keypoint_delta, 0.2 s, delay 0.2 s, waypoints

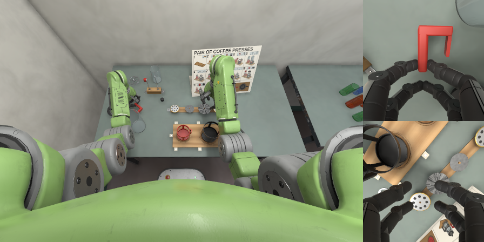R 155 662 399, 0 100 -5, -67 3 74, 33, tips 18 -25 146, 18 25 146, -18 25 147, -18 -25 147. L -311 790 481, -1 100 10, -63 7 -78, 7, tips 19 10 146, 18 -13 146, -18 -5 145, -18 4 145. Base. Head 0 66. Camera 853, 0 91 40, 100 0 0

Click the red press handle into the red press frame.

R456476524519501516478499461t500500500i500500500m500500500r500500500 L543482496498497539502499506t500475485i500537476m500534476r500467477 B500500500 E500500
